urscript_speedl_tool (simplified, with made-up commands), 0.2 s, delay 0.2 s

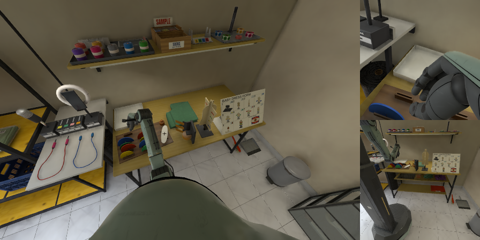R -358 694 528, -40 90 -18, -40 1 92, 14, tips 20 40 149, 31 72 150, 8 73 150, -13 48 80. Base. Head -10 49. Camera 1679, 0 76 65, 100 0 0

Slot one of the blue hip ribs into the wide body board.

speedl(in_tool([0.053, 0.001, 0.144, -0.05, 0.06, -0.04]), a=5)
rq_move(225)
set_thumb([0.000, 0.000, 0.000])
set_index([0.000, 0.000, 0.000])
set_middle([0.000, 0.000, 0.000])
set_ring([0.000, 0.000, 0.000])
set_base([0.000, 0.000, 0.00])
set_head([0.00, 0.00])
